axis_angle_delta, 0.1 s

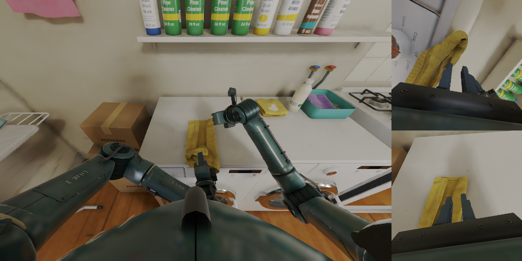R 574 -100 974, 67 25 -70, 34 -94 -1, 19. L 417 -23 893, 98 7 -21, 19 22 96, 20. Base. Head 0 45. Camera 111 0 1359, 71 0 -71, 0 -100 0

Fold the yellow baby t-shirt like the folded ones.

left position: -1.0 0.1 1.2; rotation: -0.44 0.88 0.18 2.9
base: 0.0 0.0 0.0
